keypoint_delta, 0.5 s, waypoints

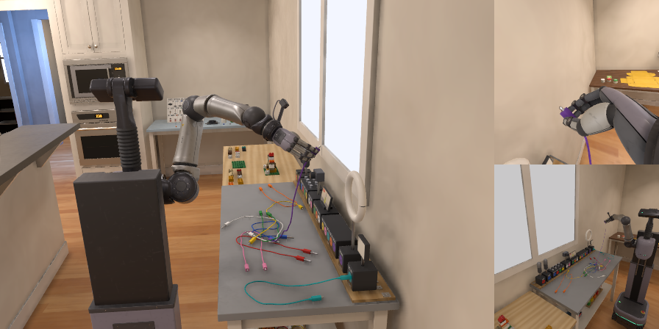R 173 297 1077, 84 54 5, 6 0 -100, 8, tips 15 29 104, 20 50 106, 4 50 105, -10 45 102. Base. Camera 1582, -1 29 96, 100 4 0

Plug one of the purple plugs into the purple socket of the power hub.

R535626584454552489453552505t502527487i497482492m500492496r500497499
